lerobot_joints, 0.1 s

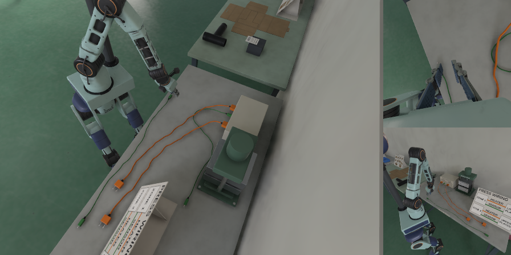R joints -36 24 7 138 77 20 -136, 238 332 74, -9 42 -90, 97 24 1, 30. Torso joints 381. Base. Camera 923 -224 1071, -37 40 -84, 66 74 6
{"j1.pos": -36.4, "j2.pos": 24.5, "j3.pos": 6.7, "j4.pos": 138.1, "j5.pos": 76.8, "j6.pos": 19.5, "j7.pos": -135.9, "grip.pos": 22, "t1.pos": 381.4, "forward.pos": 0.0, "left.pos": 0.0, "turn_left.pos": 0.0}

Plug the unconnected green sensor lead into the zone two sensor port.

{"j1.pos": -35.6, "j2.pos": 24.4, "j3.pos": 6.6, "j4.pos": 140.1, "j5.pos": 72.4, "j6.pos": 21.8, "j7.pos": -139.3, "grip.pos": 22, "t1.pos": 381.4, "forward.pos": 0.2, "left.pos": 0.1, "turn_left.pos": 0.0}
